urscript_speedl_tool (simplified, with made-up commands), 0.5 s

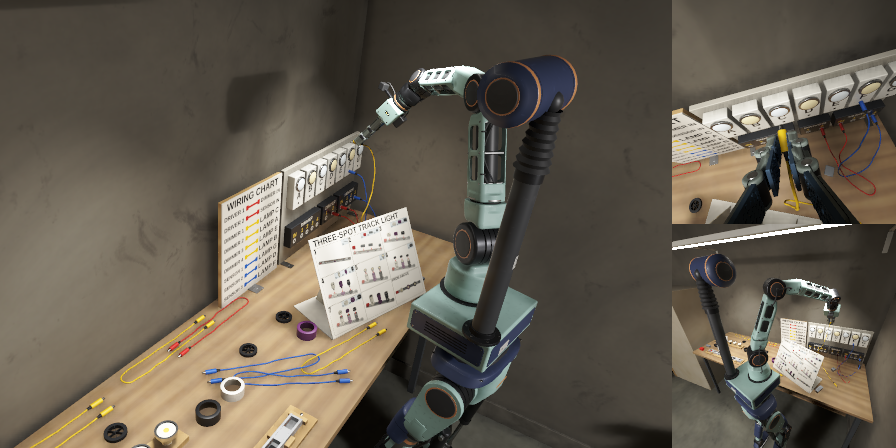R 145 577 1664, -54 78 30, 49 0 87, 10. Base. Camera 1036, 5 48 88, 99 -10 0

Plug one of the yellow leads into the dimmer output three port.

speedl(in_tool([-0.165, -0.026, 0.214, 0.04, -0.04, -0.06]), a=5)
rq_move(254)
set_base([0.000, 0.000, 0.000])
